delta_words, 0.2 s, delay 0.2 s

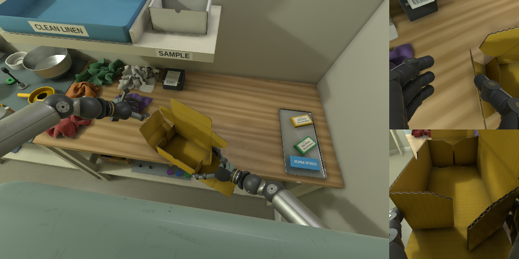R 40 769 294, -80 31 51, 54 -1 84, 126, tips 0 -77 143, 23 81 141, 0 80 142, -23 79 143. L -237 634 480, 47 72 50, 72 1 -69, 54, tips 0 37 145, 23 -35 147, 0 -34 147, -23 -35 147. Base. Head 8 59. Camera 813, 0 86 52, 100 0 0

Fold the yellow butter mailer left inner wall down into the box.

R down 1 tipaway 0t500498500i500500500m500499501r500497503 L left 12 down 54 away 22 ccw 3 tipright 2 open 1t500500500i500500500m500500500r500500500 B500500500
